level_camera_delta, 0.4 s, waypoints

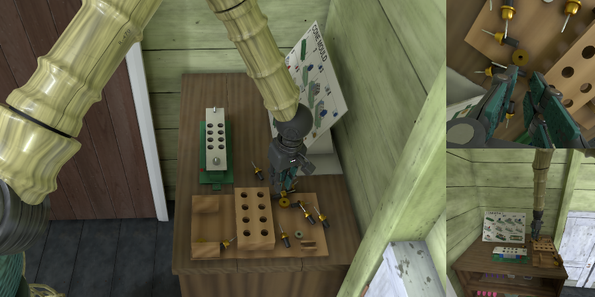R 156 937 732, -3 100 3, -92 -2 -40, 20. Base. Camera 1852, 0 74 67, 100 0 0

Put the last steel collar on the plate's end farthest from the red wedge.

R533517420495504497500 B500500500
